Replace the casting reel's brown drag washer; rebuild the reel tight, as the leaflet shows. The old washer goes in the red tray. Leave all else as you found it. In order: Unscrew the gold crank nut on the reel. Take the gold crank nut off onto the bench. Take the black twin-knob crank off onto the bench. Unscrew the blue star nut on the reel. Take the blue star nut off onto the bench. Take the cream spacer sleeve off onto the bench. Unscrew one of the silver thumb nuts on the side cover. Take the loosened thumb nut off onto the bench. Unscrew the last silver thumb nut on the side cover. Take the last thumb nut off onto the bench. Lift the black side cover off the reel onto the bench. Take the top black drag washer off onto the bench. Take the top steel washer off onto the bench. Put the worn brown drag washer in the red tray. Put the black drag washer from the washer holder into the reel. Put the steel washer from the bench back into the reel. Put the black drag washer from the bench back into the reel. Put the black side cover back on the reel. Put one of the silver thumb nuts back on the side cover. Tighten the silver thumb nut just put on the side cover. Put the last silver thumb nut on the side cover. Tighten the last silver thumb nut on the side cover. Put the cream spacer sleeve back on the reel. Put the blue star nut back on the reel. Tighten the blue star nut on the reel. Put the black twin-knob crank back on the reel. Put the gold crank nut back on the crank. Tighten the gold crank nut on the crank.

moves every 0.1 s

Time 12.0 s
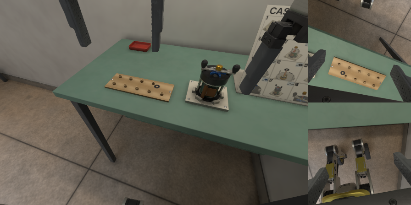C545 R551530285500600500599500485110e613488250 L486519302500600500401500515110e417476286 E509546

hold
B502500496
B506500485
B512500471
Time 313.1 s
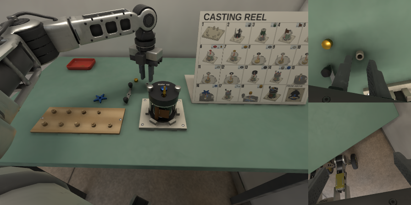C544 R617531278500600500593500463110e624504212 L493576359500600500588500453026e431524322 E522545

hold
hold
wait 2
L500508501e500501500
L500516501e500504500
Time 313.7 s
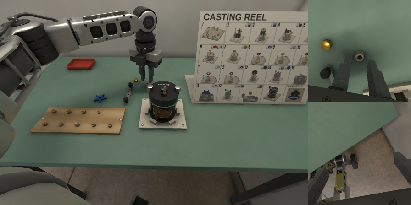C544 R616531278500600500593500463110e624504212 L493577360500600500588500453026e431525322 E522545

L501516500e501503500
L501510500e500503500
L500504500
hold
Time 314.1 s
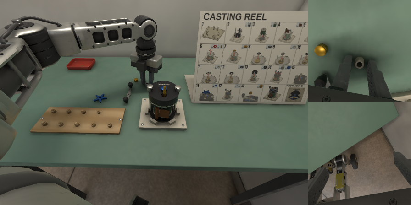C544 R617531278500600500593500463110e624504212 L493582360500600500588500453026e431526322 E522545

hold
L500500500500500500474
hold
hold
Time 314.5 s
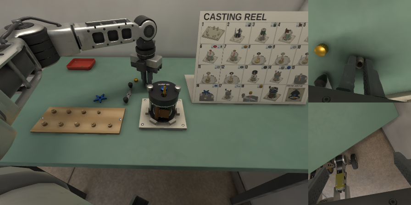C544 R616531278500600500593500463110e624504212 L493582360500600500588500453014e431526322 E522545

hold
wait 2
L501491499
L501480498500499500500
L503467492500496500500
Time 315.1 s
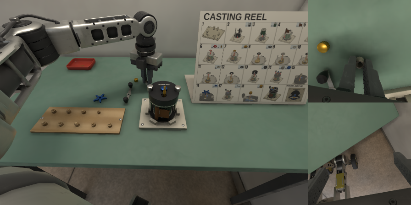C544 R617531278500600500593500463110e624504212 L493578359500600500589500454014e431524322 E522545

L504459485500492500500
L508457475500490500500
L510459467499488500500e500480498
L512463461499488500500e502480498
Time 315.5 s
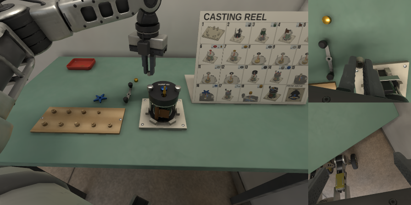C544 R617531278500600500593500463110e624504212 L496560349500600500594500467014e431517321 E522545

L513468457500488500500e504482498
L515473454500488500500
L515476453499488500500
L515481454499489501500
